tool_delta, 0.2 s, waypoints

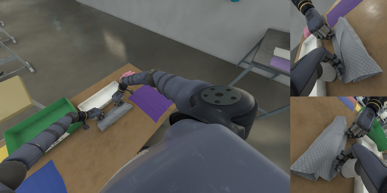R -219 735 420, -2 100 -1, -72 -2 -70, 0, tips 16 44 122, 21 57 125, 4 54 124, -12 52 122, -27 53 109. L -352 734 290, 1 100 2, -64 2 -77, 0, tips 16 -43 122, 21 -57 125, 4 -54 124, -13 -51 121, -27 -53 109. Base. Head -40 56. Camera 750, 0 83 56, 100 0 0

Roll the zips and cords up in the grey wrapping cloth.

R500500501500500501501t500501499i500496498m500501500r500505500l500504500 L500502502500500499500t500499499i499503498m500499500r500496500l500496500 B500500499
